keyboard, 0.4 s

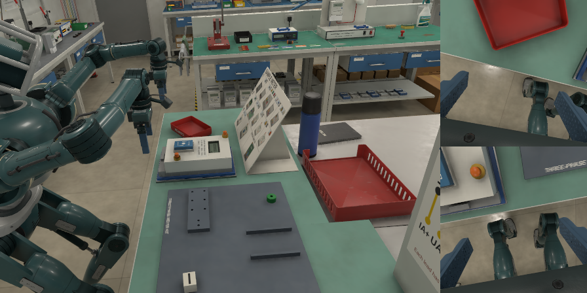R -262 523 951, 0 100 0, 10 0 -100, 110. L -266 523 1338, 0 100 0, 10 0 -100, 110. Base. Camera 710, -2 51 86, 100 5 0

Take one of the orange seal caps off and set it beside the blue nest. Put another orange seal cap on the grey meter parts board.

B 76 6 4.2
